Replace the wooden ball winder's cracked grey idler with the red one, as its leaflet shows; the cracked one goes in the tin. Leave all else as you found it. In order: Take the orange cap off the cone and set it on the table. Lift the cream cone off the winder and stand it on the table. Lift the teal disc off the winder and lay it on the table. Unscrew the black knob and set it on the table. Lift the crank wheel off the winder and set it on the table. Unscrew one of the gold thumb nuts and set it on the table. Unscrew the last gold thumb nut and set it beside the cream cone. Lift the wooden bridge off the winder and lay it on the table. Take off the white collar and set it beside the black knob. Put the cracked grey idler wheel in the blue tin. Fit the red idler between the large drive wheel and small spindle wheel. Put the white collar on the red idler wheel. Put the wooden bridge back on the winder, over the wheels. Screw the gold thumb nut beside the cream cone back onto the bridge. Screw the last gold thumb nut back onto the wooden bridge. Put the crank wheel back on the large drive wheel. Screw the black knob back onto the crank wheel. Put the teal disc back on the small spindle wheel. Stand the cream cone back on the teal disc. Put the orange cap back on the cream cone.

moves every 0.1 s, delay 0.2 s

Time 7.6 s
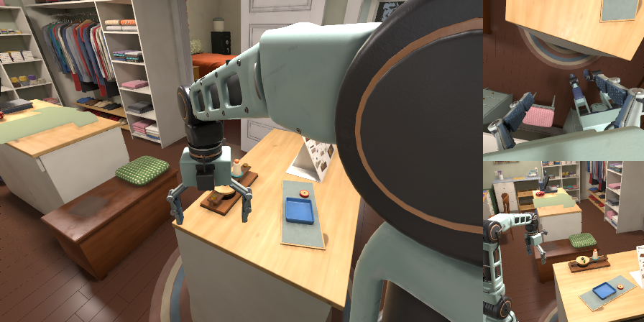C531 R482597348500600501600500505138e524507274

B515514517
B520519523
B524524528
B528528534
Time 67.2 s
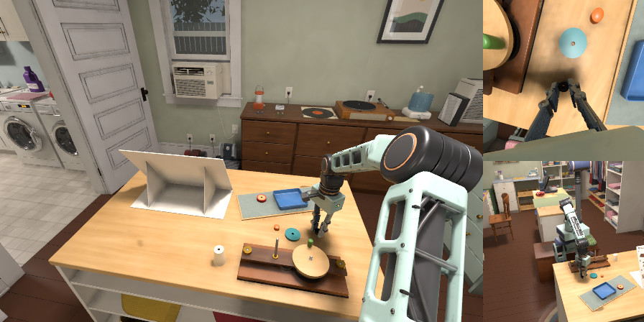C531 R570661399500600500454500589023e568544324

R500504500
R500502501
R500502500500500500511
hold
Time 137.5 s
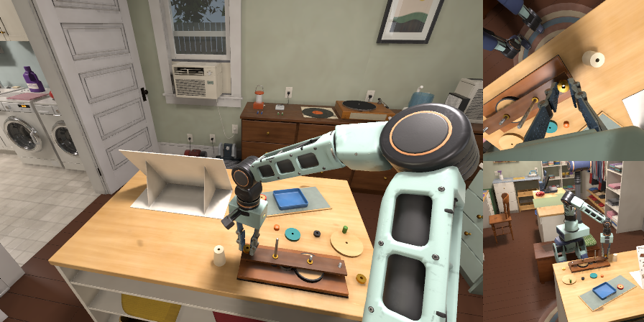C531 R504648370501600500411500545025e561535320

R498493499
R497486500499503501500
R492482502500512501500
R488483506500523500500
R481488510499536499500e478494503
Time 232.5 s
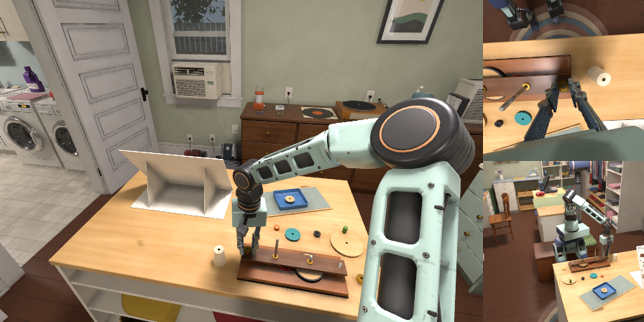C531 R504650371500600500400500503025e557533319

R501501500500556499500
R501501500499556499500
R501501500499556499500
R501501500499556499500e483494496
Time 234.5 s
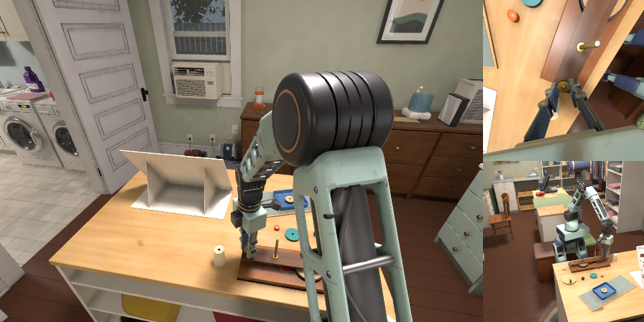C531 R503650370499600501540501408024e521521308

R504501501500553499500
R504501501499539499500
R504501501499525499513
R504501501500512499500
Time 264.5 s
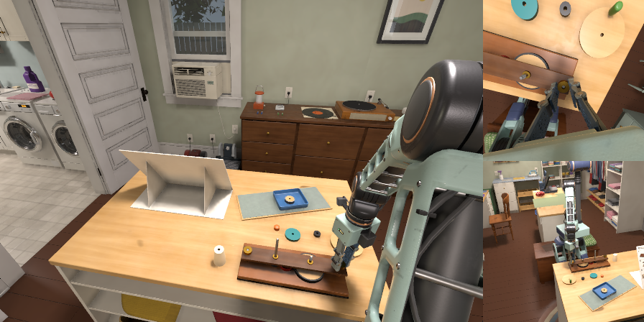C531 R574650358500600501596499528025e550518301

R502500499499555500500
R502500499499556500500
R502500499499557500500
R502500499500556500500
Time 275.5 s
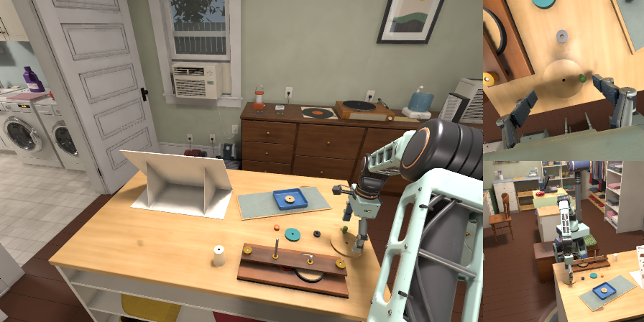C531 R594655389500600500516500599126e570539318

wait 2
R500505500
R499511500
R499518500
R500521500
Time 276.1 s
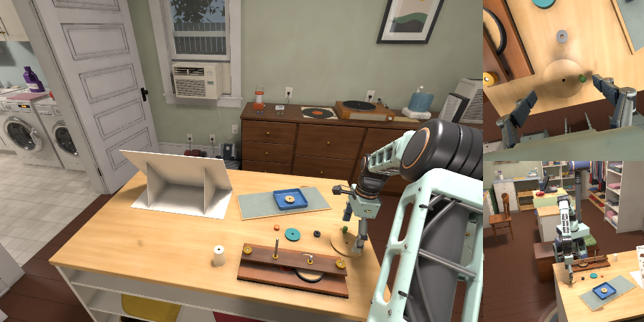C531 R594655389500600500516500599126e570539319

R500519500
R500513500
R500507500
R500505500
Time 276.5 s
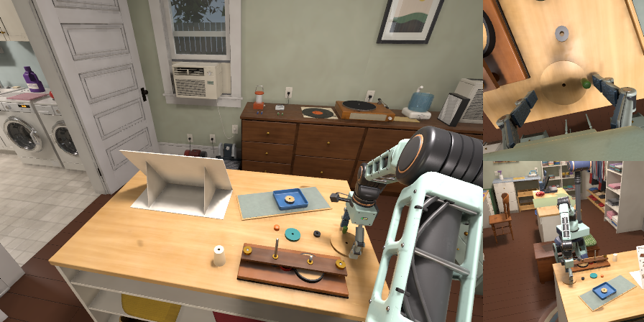C531 R594664389500600500516500599126e571543321

hold
R500502500
R500501500500500500471
hold
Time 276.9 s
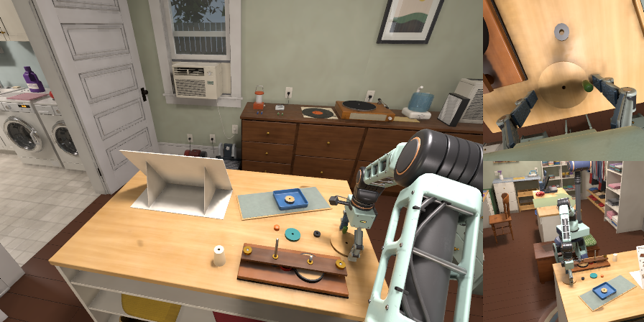C531 R594666389500600500516500599126e571544322

hold
hold
hold
hold
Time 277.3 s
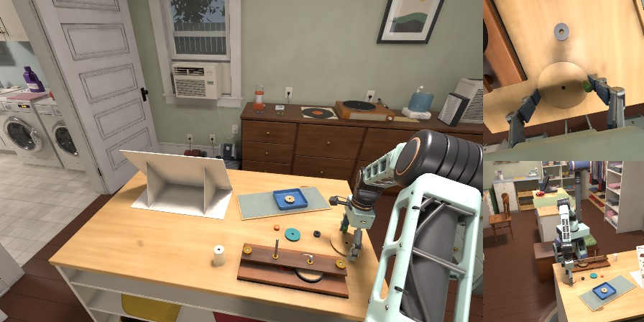C531 R594666389500600500516500599109e571544322

hold
hold
R500493500
R499484500
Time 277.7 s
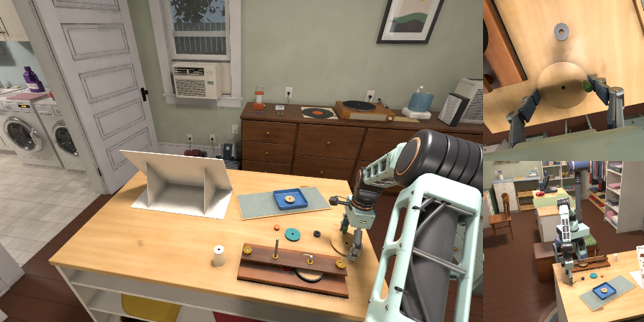C531 R594666389500600500516500599109e571544322

R494471497
R488461492
R478460485
R469464480
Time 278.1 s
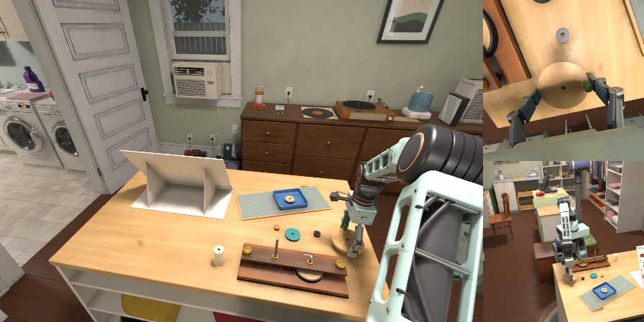C531 R592657388500600500516500599109e568537317

R462472477
R459478475
R458483474
R457488473
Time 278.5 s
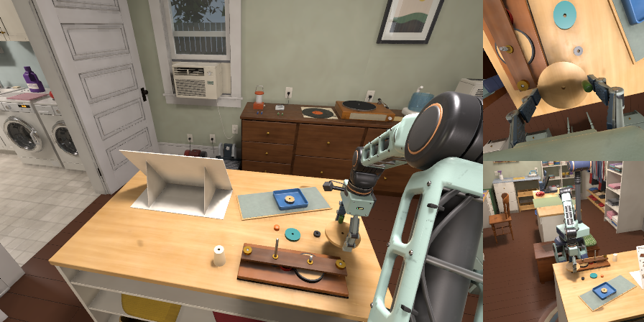C531 R580644380500600501516499599109e561526309

R456494473
R459500474
R470507481
R480513488
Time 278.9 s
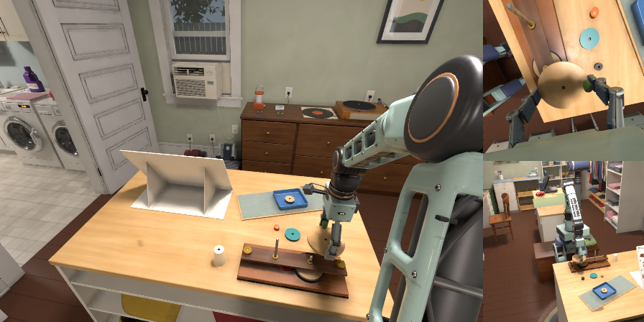C531 R562639368500600501516499599109e550516298

R490513494
R497509498
R500506500
R501504501
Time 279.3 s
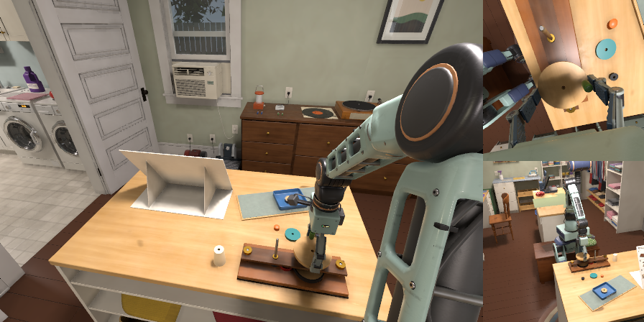C531 R552643362500600500516500599109e547515297

hold
R500500500
hold
hold
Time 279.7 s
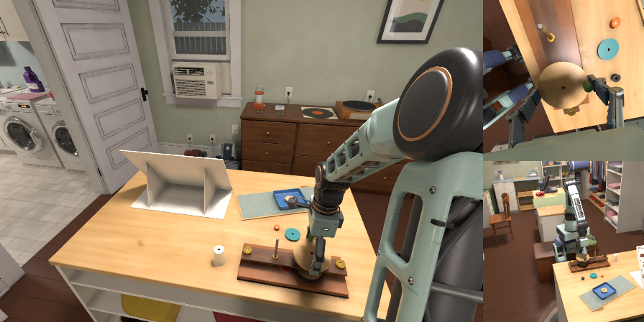C531 R552645362500600500516500599109e547516298

hold
R500501500
R500502499
R500503498
R500504499
R501505500
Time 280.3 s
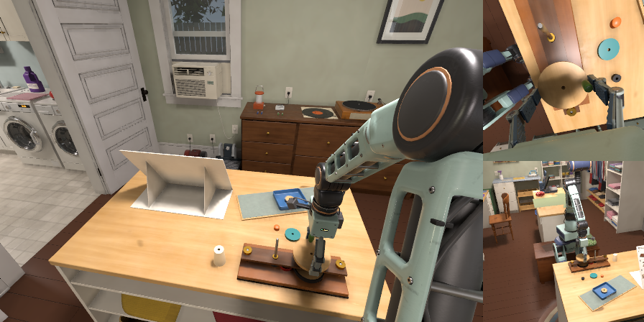C531 R552646362500600500516500599109e547516298

R502506500
R502505499
R502505499
R501505499
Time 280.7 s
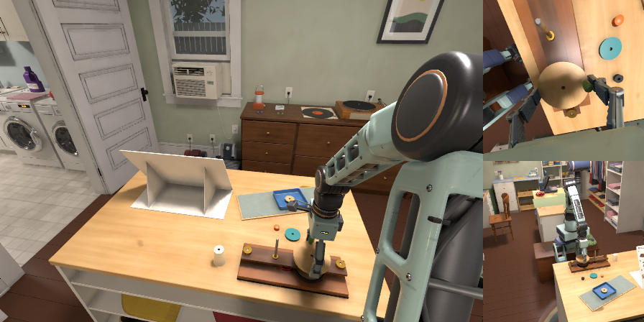C531 R552648362499600500516500599109e548517300

R501504499
R501503499
R499502499
R498501500
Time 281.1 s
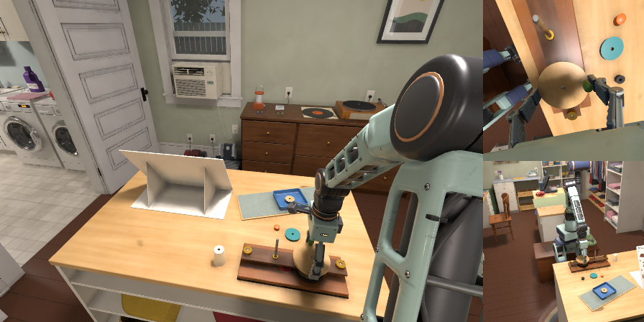C531 R552650362499600500516500599109e549517300

R497501500
R497501500
R496501500
R497501500
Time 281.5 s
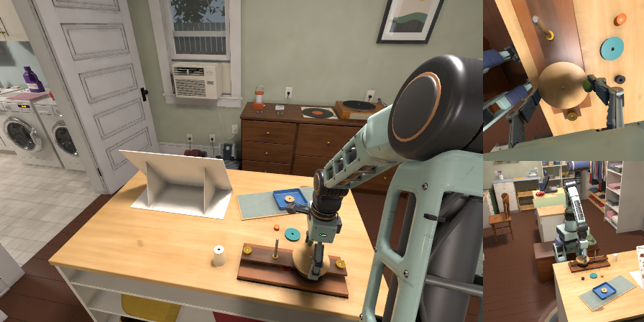C531 R552650362500600500516500599109e548517301

R499502499
R500503499
R500504499
R500504499
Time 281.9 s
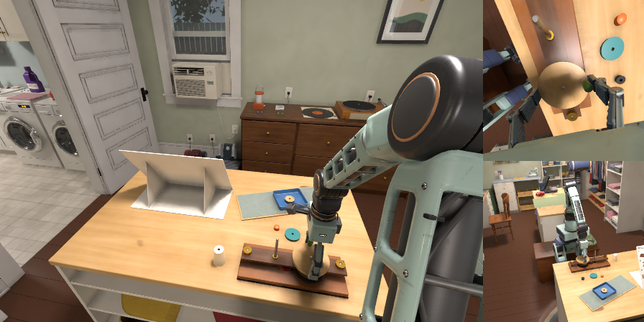C531 R552650362500600500516500599109e548517301

R500504499
R499503499
hold
hold
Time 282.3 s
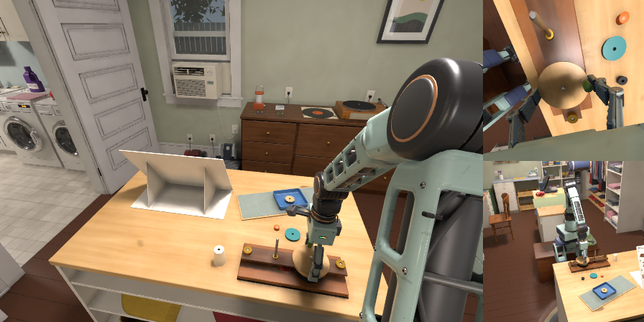C531 R552652362500600500516500599109e549518302

R500500500
hold
hold
hold
R500500500500500500517
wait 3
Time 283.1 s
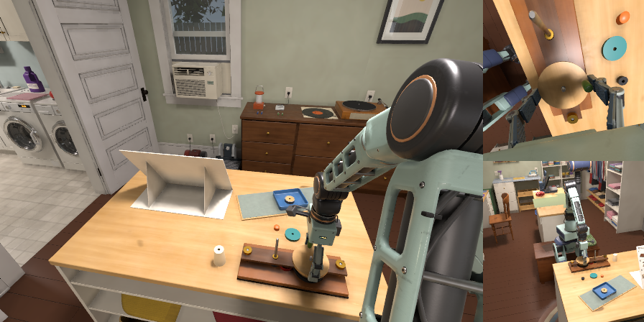C531 R552652362500600500516500599116e549518302

hold
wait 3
R500491500
R499481500
R500468500
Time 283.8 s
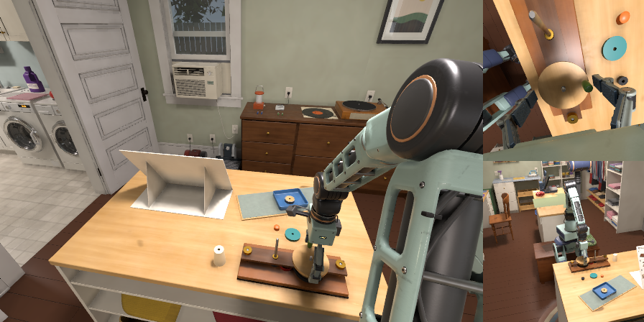C531 R552652362500600500516500599126e549518302

R501462502500499500460
R505466510500495500460
R511475522500489500460
R518490537499482500500
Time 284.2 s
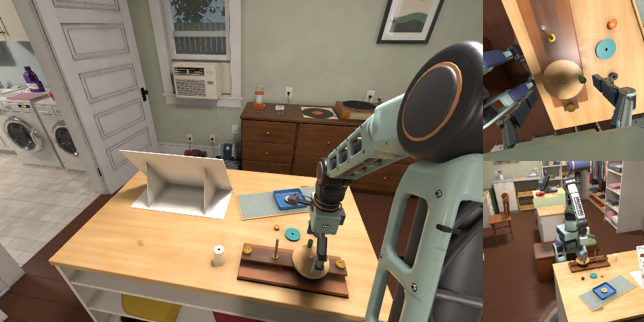C531 R552638363500600501514499599126e546513294

R523503549500477500500
R525514552501475500500
R525523548501476500460
R522533543501479500460
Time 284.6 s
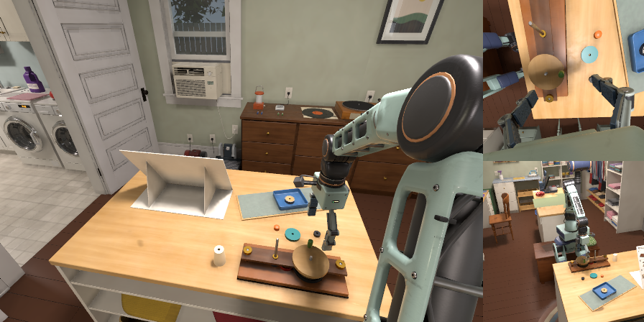C531 R559633377500600499490501599119e552519302

R518539537502483500460
R511538523502489499460
R505531511502495499469
R501521504
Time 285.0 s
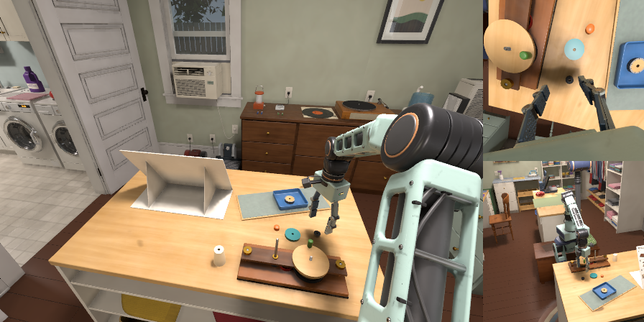C531 R569647396499600499459501591065e562535319

R500513501
R500506500
R500504499
hold
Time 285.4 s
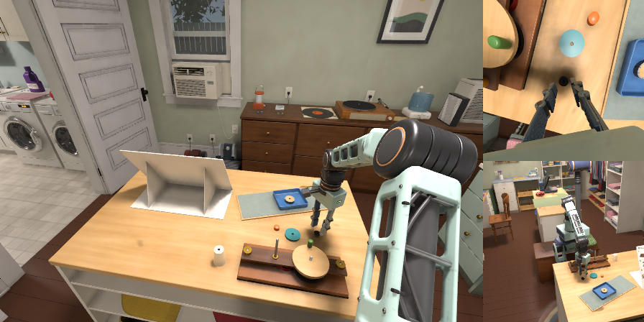C531 R570656399500600500455500589034e564541324

R500501500
hold
hold
hold
R499506500
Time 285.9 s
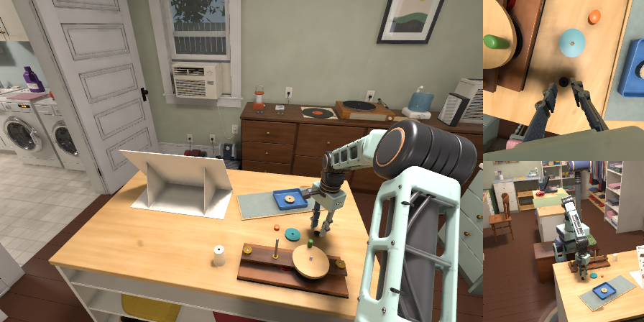C531 R570657399500600500455500589034e564541324

R499511501
R499513501
R500510501
R500507500
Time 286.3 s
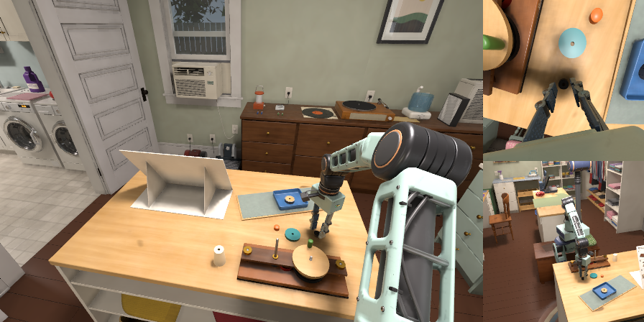C531 R570661399500600500455500589034e564543325

R500505500
R500503499
R500502499
hold
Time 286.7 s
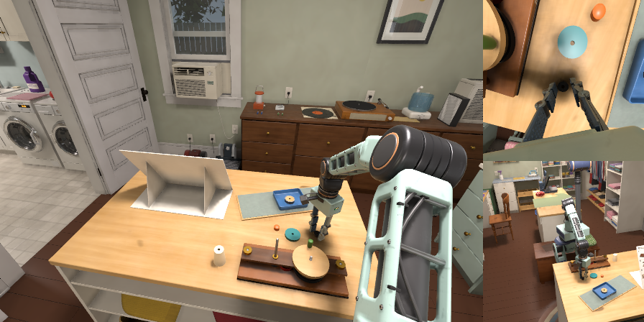C531 R570664399500600500455500589034e564544327

hold
R500500500500499500478
hold
R500500500500500500500
hold
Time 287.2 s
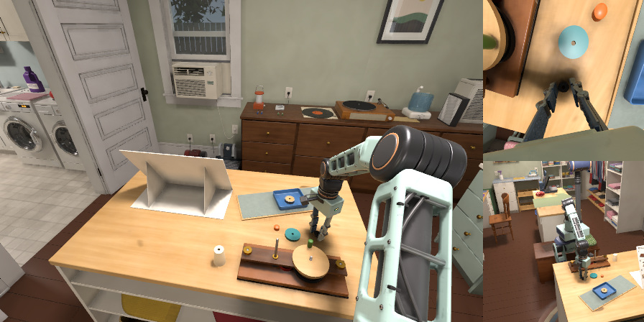C531 R570664399500600500454500589026e564545327

hold
hold
hold
hold
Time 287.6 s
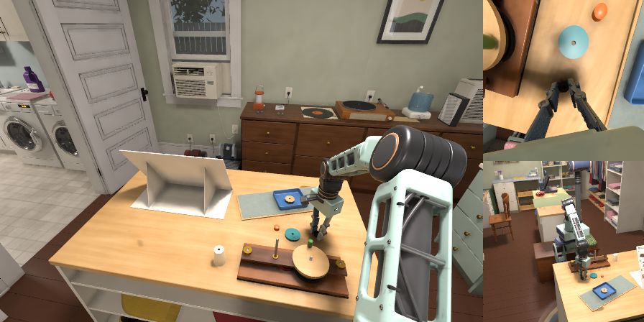C531 R570664399500600500454500589023e564545327

R500496500
R500490499
R497478494500498500500
R494468487500495500500
R489462479500492500500
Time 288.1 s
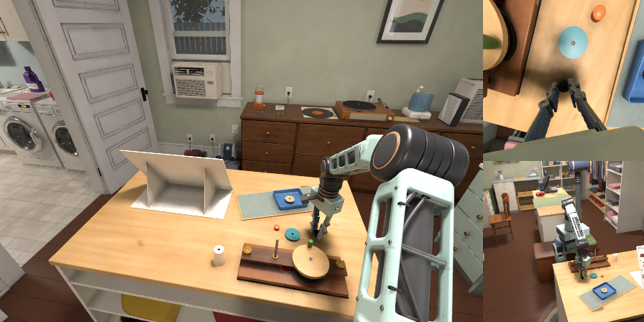C531 R570662399500600500454500589023e564543326

R486461472499490501500
R484463468499489501500
R483465466499488500500
R482467464499487500500
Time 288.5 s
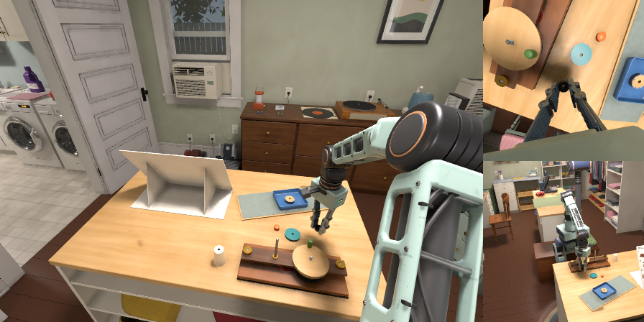C531 R566647390500600501445499583023e561531315

R482469463499487501500
R482473463499487501500
R482478465498487500500
R486489473498490500500
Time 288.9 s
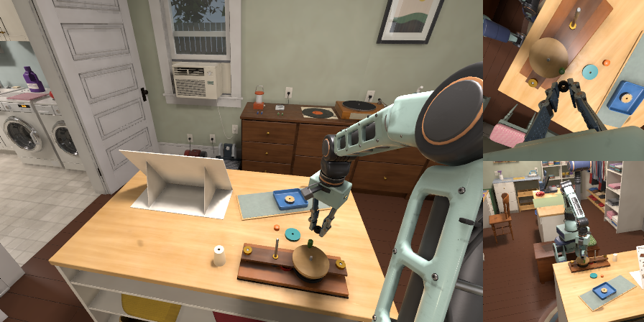C531 R557630372500600502428499569023e553515293

R491500482499494501500
R496506491499497501500
R499507498
R500506501
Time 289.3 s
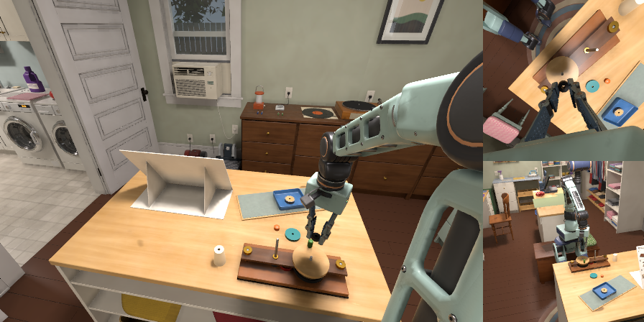C531 R552626362500600501420500560023e549511287

R500504501
hold
hold
hold
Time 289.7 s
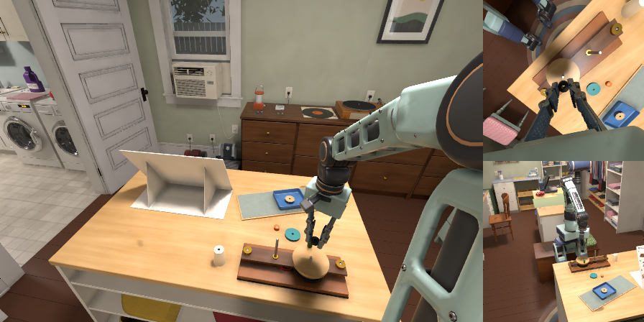C531 R552629362500600500420500559023e550512288

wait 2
R500508499
R500516499
R501525499
R501530499
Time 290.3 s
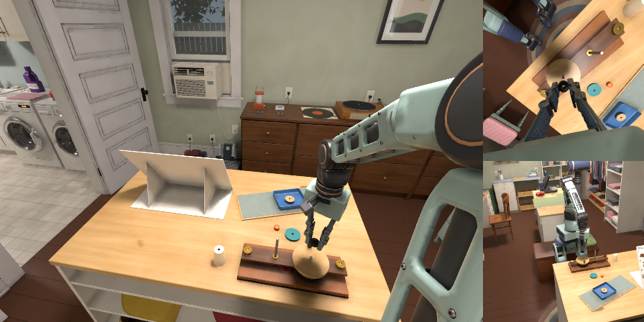C531 R552632362500600500420500559023e551513290

R500528499
R500520499
R500513500
R500508500
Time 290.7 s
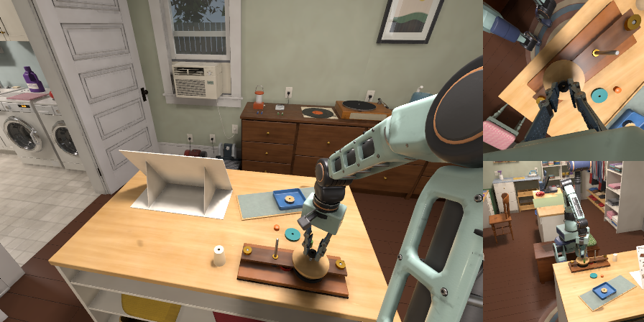C531 R552644362500600500420500559023e554516296

R500504500
R500502499
hold
hold
